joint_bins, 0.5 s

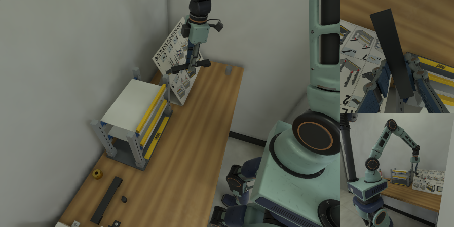R joints 28 24 0 99 6 55 -75, 482 -213 1065, 7 6 -100, -69 72 0, 28. Torso joints 418. Base. Camera 216 395 1564, 33 -53 -79, -87 -50 -3

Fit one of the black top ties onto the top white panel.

82 144 116 85 128 144 251 0 128 128 128 128
